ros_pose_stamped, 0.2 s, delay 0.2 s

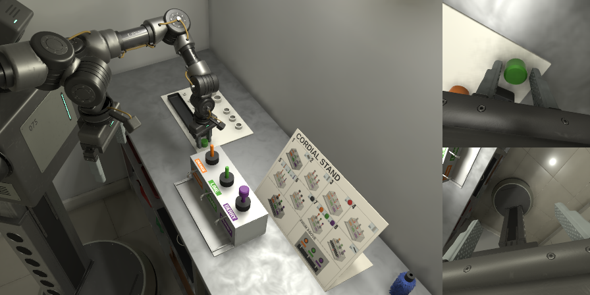R 380 -140 511, 0 0 -100, 0 -100 0, 110. L 442 415 25, 0 0 -100, -57 -83 0, 43. Base. Camera 752 -681 1171, -15 68 -72, 98 21 0
right_pose: {position: {x: 0.3804, y: -0.1402, z: 0.5107}, orientation: {x: -1.000, y: 0.000, z: 0.000, w: 0.000}}
right_gripper: {position: 0.1100}
left_pose: {position: {x: 0.4423, y: 0.4147, z: 0.0249}, orientation: {x: 0.955, y: -0.296, z: -0.001, w: 0.000}}
left_gripper: {position: 0.0427}
base: {forward: 0.0000, left: 0.0000, turn_left: 0.000}

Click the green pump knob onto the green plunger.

right_pose: {position: {x: 0.3805, y: -0.1401, z: 0.5105}, orientation: {x: -1.000, y: 0.000, z: 0.000, w: 0.000}}
left_pose: {position: {x: 0.4421, y: 0.4149, z: 0.0306}, orientation: {x: 0.955, y: -0.296, z: -0.001, w: 0.000}}
left_gripper: {position: 0.0180}
base: {forward: 0.0001, left: 0.0000, turn_left: 0.000}
